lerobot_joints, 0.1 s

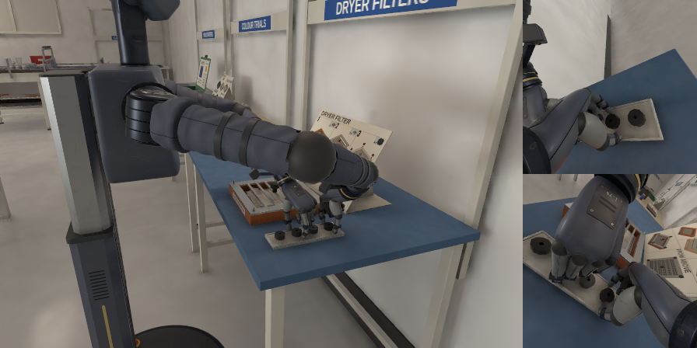R joints 81 45 -105 81 126 -53 -77, 532 -184 885, 0 0 -100, -7 100 0, 26, tips 15 18 124, 15 75 126, 6 43 75, -10 41 66, -22 39 60. L joints 73 3 -100 90 55 -46 29, 428 -183 885, 0 0 -100, -35 94 0, 26, tips 15 -18 124, 15 -75 126, 6 -44 74, -10 -40 66, -22 -40 60. Torso joints 742. Base. Camera 35 -962 1388, 32 88 -36, 94 -34 0
{"right_j1.pos": 80.8, "right_j2.pos": 44.9, "right_j3.pos": -105.0, "right_j4.pos": 80.6, "right_j5.pos": 125.9, "right_j6.pos": -52.6, "right_j7.pos": -76.9, "right_grip.pos": 27, "right_thumb_x.pos": 15.1, "right_thumb_y.pos": 18.0, "right_thumb_z.pos": 123.6, "right_index_x.pos": 15.1, "right_index_y.pos": 74.9, "right_index_z.pos": 125.8, "right_middle_x.pos": 6.2, "right_middle_y.pos": 43.5, "right_middle_z.pos": 74.7, "right_ring_x.pos": -9.6, "right_ring_y.pos": 40.6, "right_ring_z.pos": 66.1, "right_little_x.pos": -21.6, "right_little_y.pos": 38.6, "right_little_z.pos": 60.0, "left_j1.pos": 72.8, "left_j2.pos": 3.2, "left_j3.pos": -99.8, "left_j4.pos": 90.0, "left_j5.pos": 55.3, "left_j6.pos": -45.8, "left_j7.pos": 28.8, "left_grip.pos": 27, "left_thumb_x.pos": 15.4, "left_thumb_y.pos": -18.2, "left_thumb_z.pos": 124.4, "left_index_x.pos": 15.0, "left_index_y.pos": -74.8, "left_index_z.pos": 125.5, "left_middle_x.pos": 6.1, "left_middle_y.pos": -43.5, "left_middle_z.pos": 74.5, "left_ring_x.pos": -9.8, "left_ring_y.pos": -40.1, "left_ring_z.pos": 66.3, "left_little_x.pos": -21.6, "left_little_y.pos": -39.5, "left_little_z.pos": 59.6, "t1.pos": 742.5, "forward.pos": 0.0, "left.pos": 0.0, "turn_left.pos": 0.0}

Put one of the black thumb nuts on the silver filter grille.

{"right_j1.pos": 80.7, "right_j2.pos": 44.9, "right_j3.pos": -104.9, "right_j4.pos": 80.4, "right_j5.pos": 126.0, "right_j6.pos": -52.7, "right_j7.pos": -77.1, "right_grip.pos": 16, "right_thumb_x.pos": 15.1, "right_thumb_y.pos": 29.0, "right_thumb_z.pos": 124.6, "right_index_x.pos": 15.1, "right_index_y.pos": 68.9, "right_index_z.pos": 125.8, "right_middle_x.pos": 6.2, "right_middle_y.pos": 43.5, "right_middle_z.pos": 75.0, "right_ring_x.pos": -9.7, "right_ring_y.pos": 40.1, "right_ring_z.pos": 66.5, "right_little_x.pos": -21.1, "right_little_y.pos": 39.2, "right_little_z.pos": 59.4, "left_j1.pos": 72.7, "left_j2.pos": 3.2, "left_j3.pos": -99.8, "left_j4.pos": 89.9, "left_j5.pos": 55.3, "left_j6.pos": -45.6, "left_j7.pos": 28.7, "left_grip.pos": 15, "left_thumb_x.pos": 15.4, "left_thumb_y.pos": -29.2, "left_thumb_z.pos": 124.4, "left_index_x.pos": 15.0, "left_index_y.pos": -68.8, "left_index_z.pos": 125.5, "left_middle_x.pos": 6.0, "left_middle_y.pos": -43.6, "left_middle_z.pos": 74.1, "left_ring_x.pos": -9.9, "left_ring_y.pos": -39.5, "left_ring_z.pos": 66.4, "left_little_x.pos": -21.3, "left_little_y.pos": -39.7, "left_little_z.pos": 59.8, "t1.pos": 742.4, "forward.pos": -0.1, "left.pos": 0.0, "turn_left.pos": 0.0}
